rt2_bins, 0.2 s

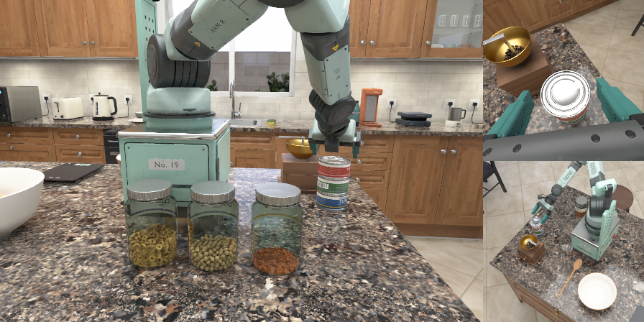R 385 99 1075, 23 75 -62, 96 -29 0, 94. Camera 200 -750 1250, -8 97 -24, 100 8 1

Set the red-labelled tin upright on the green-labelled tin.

0 124 117 145 128 128 128 0
